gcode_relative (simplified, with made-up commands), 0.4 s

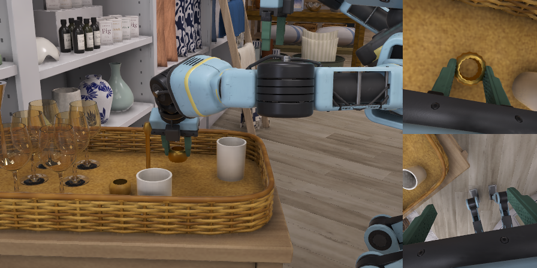R 470 63 310, 0 0 -100, 0 -100 0, 110. L 622 311 65, 15 -42 -90, -94 -34 0, 41. Camera 93 1291 483, 41 -86 -32, -90 -43 1

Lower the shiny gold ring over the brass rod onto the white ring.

T2 G91 G1 X1.6 Y20.2 Z86.4 A0.1 B0.1 C-1.0 S35.9
